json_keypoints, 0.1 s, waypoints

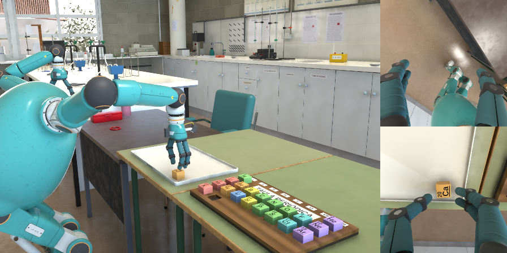R 408 -461 825, 0 0 -100, 4 -100 0, 45, tips 0 -31 146, 12 30 146, -12 31 146. L 221 462 979, -1 1 -100, 69 -72 -1, 126, tips 0 75 145, 12 -74 147, -12 -74 147. Base. Camera -196 -1556 1251, 50 83 -23, 85 -52 -2
{"right": {"points": [407.9, -460.5, 945.2, 407.2, -428.4, 825.2, 409.8, -493.0, 825.3], "thumb": [0.0, -31.4, 145.6], "index": [11.5, 30.1, 146.4], "middle": [-11.5, 30.6, 146.4]}, "left": {"points": [221.7, 460.9, 1098.6, 271.5, 409.4, 977.8, 170.4, 514.7, 979.4], "thumb": [0.0, 75.1, 145.4], "index": [11.5, -74.1, 146.5], "middle": [-11.5, -74.1, 146.5]}, "base": [0.0, 0.0, 0.000]}

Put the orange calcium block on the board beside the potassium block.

{"right": {"points": [410.4, -461.5, 929.0, 409.9, -428.7, 809.1, 412.6, -493.4, 808.9], "thumb": [0.0, -31.5, 145.6], "index": [11.5, 30.8, 147.1], "middle": [-11.5, 30.3, 147.2]}, "left": {"points": [221.7, 460.2, 1098.3, 271.4, 408.9, 977.3, 170.6, 514.7, 979.3]}, "base": [0.0, -0.2, 0.000]}
